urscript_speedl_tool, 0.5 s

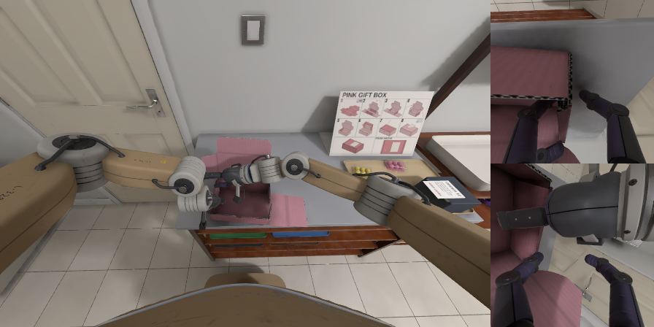R -132 474 328, -87 47 15, -49 -83 -27, 66, tips 0 -55 147, 0 28 147. L -131 582 308, -1 90 44, -100 1 -3, 25, tips 0 19 146, 0 -22 148. Base. Head 0 49. Camera 605, 0 75 66, 100 0 0

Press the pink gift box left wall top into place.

speedl(in_tool([-0.001, 0.001, 0.000, 0.00, 0.00, 0.00]), a=5) # right
rq_move(162) # right
set_thumb([0.000, 0.059, 0.001]) # right
set_index([0.000, 0.000, 0.000]) # right
speedl(in_tool([0.001, 0.000, -0.001, 0.00, 0.00, 0.00]), a=5) # left
rq_move(218) # left
set_thumb([0.000, 0.000, 0.000]) # left
set_index([0.000, 0.002, 0.000]) # left
set_base([0.000, 0.000, 0.000])
set_head([0.00, 0.00])
